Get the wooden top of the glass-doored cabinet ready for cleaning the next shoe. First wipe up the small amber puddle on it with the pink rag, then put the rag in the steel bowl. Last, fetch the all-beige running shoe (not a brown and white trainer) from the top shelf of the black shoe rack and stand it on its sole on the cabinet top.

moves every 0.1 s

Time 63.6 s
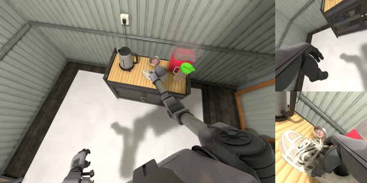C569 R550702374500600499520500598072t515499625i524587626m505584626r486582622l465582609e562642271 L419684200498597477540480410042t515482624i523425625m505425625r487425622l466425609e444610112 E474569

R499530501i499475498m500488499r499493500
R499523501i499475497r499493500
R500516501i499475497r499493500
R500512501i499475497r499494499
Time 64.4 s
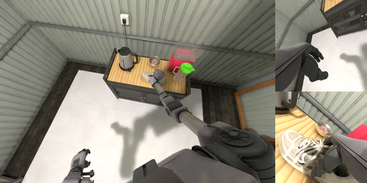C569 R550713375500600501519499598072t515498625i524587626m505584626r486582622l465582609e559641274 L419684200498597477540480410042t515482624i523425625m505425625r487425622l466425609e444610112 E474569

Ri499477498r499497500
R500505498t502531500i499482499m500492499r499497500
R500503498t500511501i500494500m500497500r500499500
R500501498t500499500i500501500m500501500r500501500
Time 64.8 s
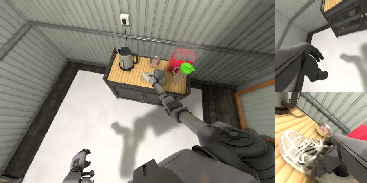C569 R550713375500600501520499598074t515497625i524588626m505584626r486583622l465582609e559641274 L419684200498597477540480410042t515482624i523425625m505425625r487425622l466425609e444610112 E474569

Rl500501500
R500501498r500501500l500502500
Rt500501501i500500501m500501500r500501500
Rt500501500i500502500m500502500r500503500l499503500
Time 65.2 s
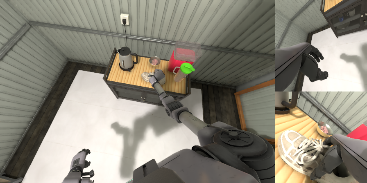C569 R550713374500600500519500598081t515493624i524590626m505587626r486585622l464584609e559641274 L419684200498597477540480410042t515482624i523425625m505425625r487425622l466425609e444610112 E474569

Rt500497500i501508500m500508500r499509500l499504500
R500499500t501496499i501515498m500516499r499516499l498509498
R500492500t501494499i501514498m500519499r498517499l498511496
R500483501t500497499i501507498m500513499r499510500l497512495
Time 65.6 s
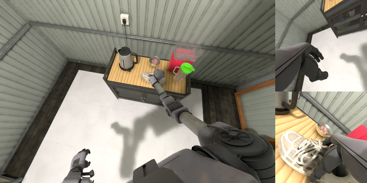C569 R550711374500600500519500598096t515488623i526606624m505604626r484602622l462595606e559641273 L419684200498597477540480410042t515482624i523425625m505425625r487425622l466425609e444610112 E474569

R501473500i500501500m500505500r499507500
R500466500l499505498
R500464499
R499463498
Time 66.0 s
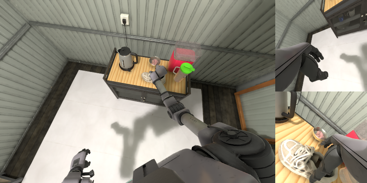C569 R550696374500600500519500598096t515488623i526606624m505607626r484606622l461601604e562643270 L419684200498597477540480410042t515482624i523425625m505425625r487425622l466425609e444610112 E474569

R499463491
R499464482
R498467471
R496470463
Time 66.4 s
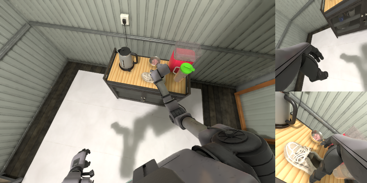C569 R549680364500600501519499598096t515488623i526605624m505607626r484606622l461601604e565646264 L419684200498597477540480410042t515482624i523425625m505425625r487425622l466425609e444610112 E474569

R496473462
R496475465
R497480473
R498487482
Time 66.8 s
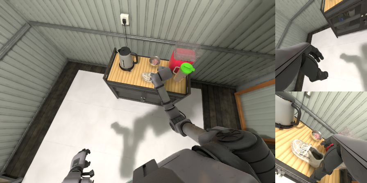C569 R547670351500600500519499598096t515488623i526605624m505607626r484606622l461601604e565649254 L419684200498597477540480410042t515482624i523425625m505425625r487425622l466425609e444610112 E474569

R499493491
hold
hold
hold
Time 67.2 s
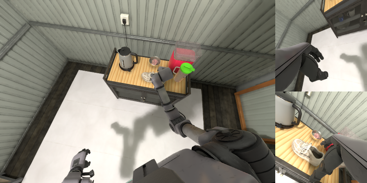C569 R547669349500600500519500598096t515488623i526605624m505607626r484606622l461601604e565649252 L419684200498597477540480410042t515482624i523425625m505425625r487425622l466425609e444610112 E474569

hold
hold
hold
hold
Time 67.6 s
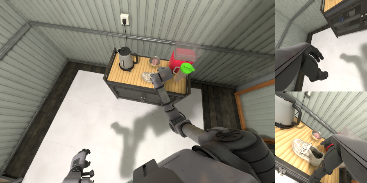C569 R547669349500600500519500598096t515488623i526605624m505607626r484606622l461601604e565649252 L419684200498597477540480410042t515482624i523425625m505425625r487425622l466425609e444610112 E474569

hold
hold
hold
hold
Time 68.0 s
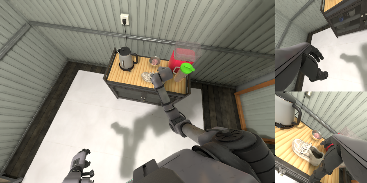C569 R547669349500600500519500598096t515488623i526605624m505607626r484606622l461601604e565649252 L419684200498597477540480410042t515482624i523425625m505425625r487425622l466425609e444610112 E474569

hold
hold
hold
hold
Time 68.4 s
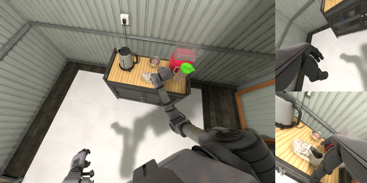C569 R547669349500600500519500598096t515488623i526605624m505607626r484606622l461601604e565649252 L419684200498597477540480410042t515482624i523425625m505425625r487425622l466425609e444610112 E474569

done
